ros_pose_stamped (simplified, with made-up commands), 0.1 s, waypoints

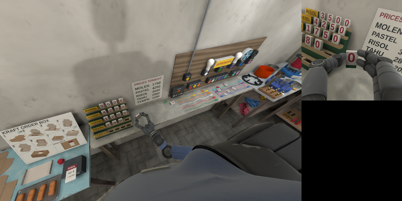R 605 -106 121, 95 30 1, 29 -92 25, 28, tips 0 -26 176, 15 24 178, -15 25 178. Base. Head -21 49. Camera 126 -35 885, 62 -23 -75, -36 -93 0
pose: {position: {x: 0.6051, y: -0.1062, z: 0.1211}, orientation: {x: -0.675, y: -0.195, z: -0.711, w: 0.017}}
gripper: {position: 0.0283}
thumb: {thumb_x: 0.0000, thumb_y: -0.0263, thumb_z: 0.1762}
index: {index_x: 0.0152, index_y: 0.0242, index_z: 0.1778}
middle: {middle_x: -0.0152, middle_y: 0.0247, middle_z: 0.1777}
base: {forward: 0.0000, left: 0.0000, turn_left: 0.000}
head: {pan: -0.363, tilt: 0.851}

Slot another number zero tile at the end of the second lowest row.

pose: {position: {x: 0.6019, y: -0.0553, z: 0.1263}, orientation: {x: -0.684, y: -0.093, z: -0.723, w: 0.018}}
gripper: {position: 0.0139}
thumb: {thumb_x: 0.0000, thumb_y: -0.0113, thumb_z: 0.1713}
index: {index_x: 0.0152, index_y: 0.0128, index_z: 0.1743}
middle: {middle_x: -0.0152, middle_y: 0.0134, middle_z: 0.1743}
base: {forward: 0.0000, left: 0.0009, turn_left: 0.000}
head: {pan: -0.359, tilt: 0.850}
